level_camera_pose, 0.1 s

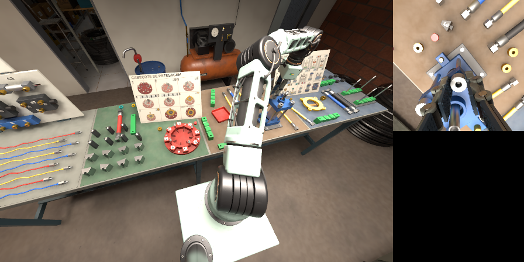R 448 495 609, 0 100 0, 15 0 99, 24. Base. Camera 704, 0 82 58, 100 0 0
R612624402500600500515500599024 B500500500

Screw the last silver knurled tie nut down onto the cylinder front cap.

R612623402500600500562500578014
